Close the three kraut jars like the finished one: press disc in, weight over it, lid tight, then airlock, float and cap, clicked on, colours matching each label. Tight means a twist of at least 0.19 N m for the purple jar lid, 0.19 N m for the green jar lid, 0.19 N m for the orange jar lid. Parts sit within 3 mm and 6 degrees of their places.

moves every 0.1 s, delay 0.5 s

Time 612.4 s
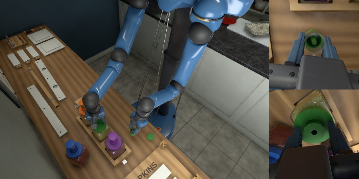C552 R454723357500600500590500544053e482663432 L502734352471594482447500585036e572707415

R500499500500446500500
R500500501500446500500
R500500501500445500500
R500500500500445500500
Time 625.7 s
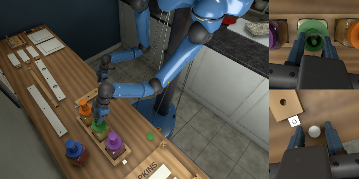C552 R436761464471594481445500584042e523708513 L453713357470594481447500585036e536691402

L500501500
hold
hold
hold
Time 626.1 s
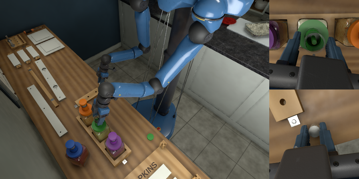C552 R436761464471594481445500584023e523707513 L453713357470594481448500585052e535691402

hold
hold
R501501500
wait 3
R500487500 L500486500
R501473497 L501473500500499500510
R503464484500498500500 L507468500
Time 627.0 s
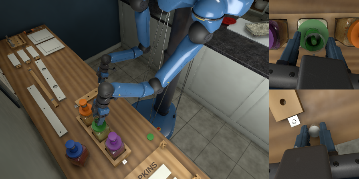C552 R436761464471594481445500584023e523707513 L453713357471594482448500585052e535691402

R505461470500496500500 L516471500500499500500
R506463457500494500500 L528488499500497500500
R508467448500493500500 L539508498500495500500
R509469445500492500500 L547523497501493500500
R509470444499492499500 L551531497501493499500
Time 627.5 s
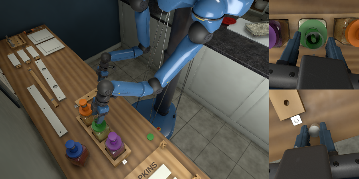C552 R437755463471594481445500584023e523708513 L453707357471594481447500585052e533689401

R509470445499492499500 L552536498500493499500
R508469446500492500500 L551537499500492500500
R508469446500492500500 L550537499500492500500
R509469445499492499500 L549537498500492500500
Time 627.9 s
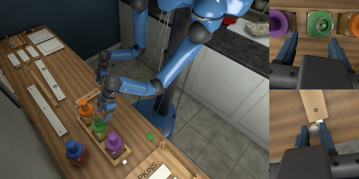C552 R439739446472594480439499579023e512709508 L465702357471594480444500583062e539693401

R509469445499492499500 L549537498500492500500
R508470445500492500500 L550537498500492499500
R508470445500492500500 L550538498500492499500
R509469445499492500500 L548538498500493500500
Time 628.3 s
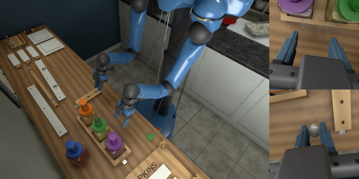C552 R443723418476594476429499570023e497706487 L490719356474594477433500574062e564705412

R509469445499492500500 L543539499499493500500
R509470446499492500500 L535540500499494499500
R508476450499493500500 L520536500500497499500
R506485455499494500500 L507528500500499500500
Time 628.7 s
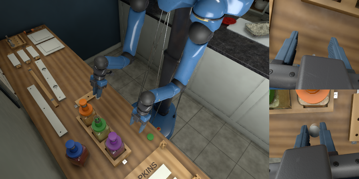C552 R447712396479594474421500562023e491700471 L510734355477594475426500567062e577708421

R504500468500496500500 L501515500
R502512482
R500511494
R500504500 L500499501
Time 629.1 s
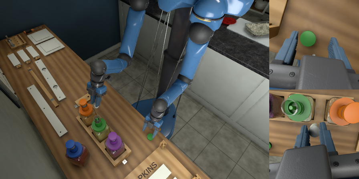C552 R451698372483594471414500552023e487686451 L529752354480594472419500559062e588708434

hold
hold
R500503500 L500506500
R500507500500499500500 L500512500
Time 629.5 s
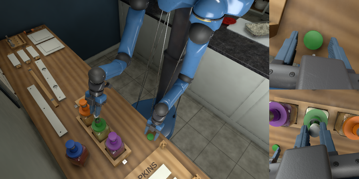C552 R453698356484594470411500547023e487678441 L531759354480594472419500558062e589708435

R500513500 L500512500
R499516501 L500508500
R500513501 L500507500
R500508501 L500506501
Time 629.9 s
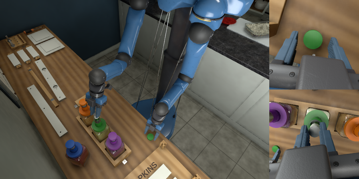C552 R453698357484594470412500547023e487678442 L531759355480594472419500558062e589708435

L500503500
R500501500
hold
R500500500500500500510 L500500501500500500468
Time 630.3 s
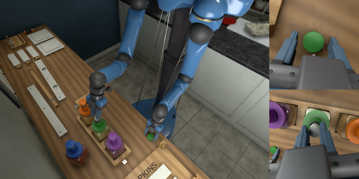C552 R453703356485594470411500546023e487680443 L531764354480594472419500558062e590708435

R500500500500500500509
hold
hold
hold
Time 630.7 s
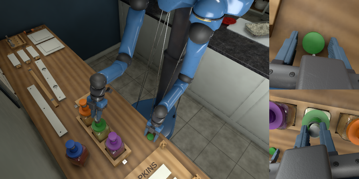C552 R453705357485594470411500546023e487681444 L531766354480594472419500558062e589708435

hold
hold
hold
R502491507500500500538 L500487500
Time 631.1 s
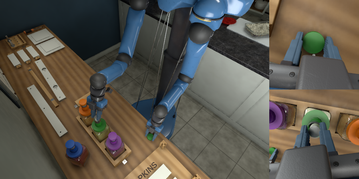C552 R453705357484594470411500546032e487681444 L530766355480594472419500558043e590708435

R503484515 L498474500
R505493527 L489464500500502500500
R507508539 L478457501500503500500
R508517549 L466457501500505500500
R508522555 L458461501500506500500
R508522554 L455463501501507500500
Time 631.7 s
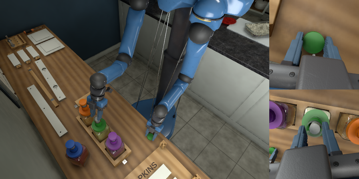C552 R453704358485594470411500546032e487681444 L530764354480594472419500558042e590708435

R508521548 L455463501501507500500
R506519536 L455463501500507500500
R504516523 L455463501500507500500
R502510511 L456463501500507500500
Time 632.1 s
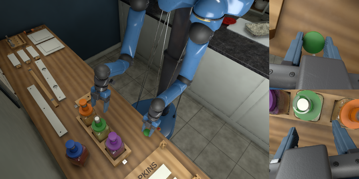C552 R456705374484594469411500546070e490691456 L521746355479594473421500562042e585709429

L456463501500507500500
L455463500500507500500
L455463500500507501500
L455464502500507501500
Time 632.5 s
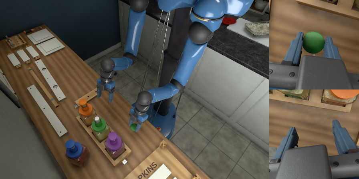C552 R460715395484594469411500546070e497703476 L499727355476594476429500571042e566706414

L455468502500507500500
L456478502500506500500
L461490502500505501500
L472503501500503501500
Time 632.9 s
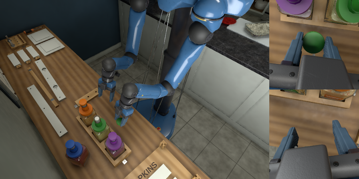C552 R460717397484594470411500546070e497703477 L481713356474594478436501577042e552701406

L483512500
L493510500500501501500
hold
L501500500500500500500
